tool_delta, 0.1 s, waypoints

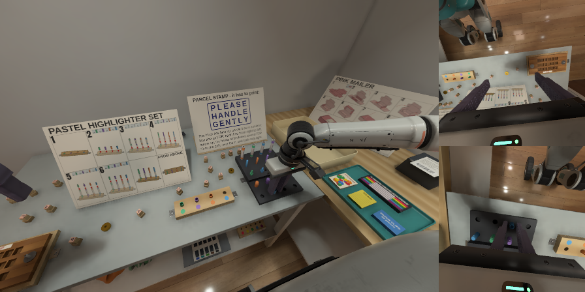R 211 496 304, 0 100 -1, -95 0 -31, 26. L -398 220 107, 0 100 0, -94 0 -33, 128. Base. Head -19 42. Camera 1312, 0 67 74, 100 0 0

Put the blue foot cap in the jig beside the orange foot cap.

R500500499500499500474 L501501500 B500500500 E501500
